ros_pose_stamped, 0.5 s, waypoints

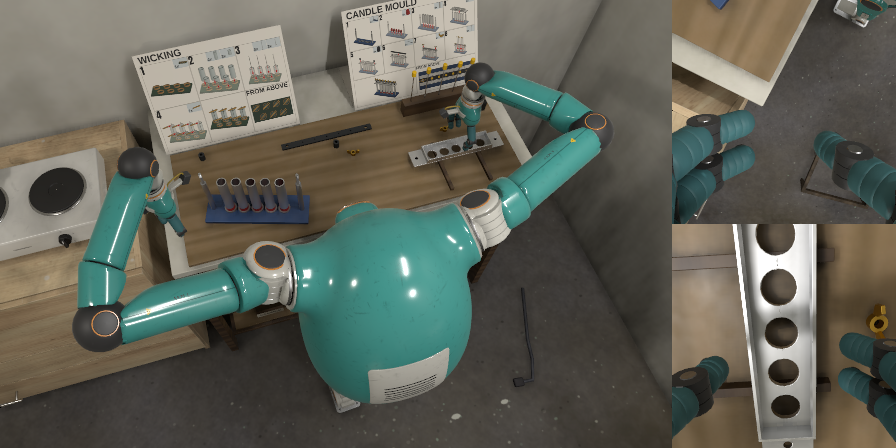R 409 -383 952, 1 1 -100, 100 0 1, 66, tips 0 -42 146, 12 41 147, -12 41 147. L 245 418 1124, 1 0 -100, -90 -43 0, 35, tips 0 27 146, 12 -25 147, -12 -25 146. Base. Camera -417 200 2193, 46 -11 -88, -27 -96 -2
right_pose: {position: {x: 0.4091, y: -0.3831, z: 0.9516}, orientation: {x: 0.707, y: 0.707, z: 0.008, w: 0.002}}
right_gripper: {position: 0.0658}
right_thumb: {thumb_x: 0.0000, thumb_y: -0.0421, thumb_z: 0.1455}
right_index: {index_x: 0.0115, index_y: 0.0407, index_z: 0.1470}
right_middle: {middle_x: -0.0115, middle_y: 0.0408, middle_z: 0.1468}
left_pose: {position: {x: 0.2448, y: 0.4185, z: 1.1243}, orientation: {x: -0.844, y: 0.536, z: -0.003, w: 0.001}}
left_gripper: {position: 0.0349}
left_thumb: {thumb_x: 0.0000, thumb_y: 0.0267, thumb_z: 0.1457}
left_index: {index_x: 0.0115, index_y: -0.0254, index_z: 0.1468}
left_middle: {middle_x: -0.0115, middle_y: -0.0251, middle_z: 0.1461}
base: {forward: 0.0000, left: 0.0000, turn_left: 0.000}

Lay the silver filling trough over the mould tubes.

right_pose: {position: {x: 0.4079, y: -0.3829, z: 0.9329}, orientation: {x: 0.707, y: 0.707, z: 0.008, w: 0.002}}
right_gripper: {position: 0.0660}
right_thumb: {thumb_x: 0.0000, thumb_y: -0.0425, thumb_z: 0.1455}
right_index: {index_x: 0.0115, index_y: 0.0411, index_z: 0.1470}
right_middle: {middle_x: -0.0115, middle_y: 0.0411, middle_z: 0.1468}
left_pose: {position: {x: 0.2448, y: 0.4185, z: 1.1244}, orientation: {x: -0.844, y: 0.537, z: -0.001, w: 0.002}}
left_thumb: {thumb_x: 0.0000, thumb_y: 0.0267, thumb_z: 0.1458}
left_index: {index_x: 0.0115, index_y: -0.0248, index_z: 0.1469}
left_middle: {middle_x: -0.0115, middle_y: -0.0246, middle_z: 0.1461}
base: {forward: -0.0002, left: -0.0002, turn_left: 0.000}
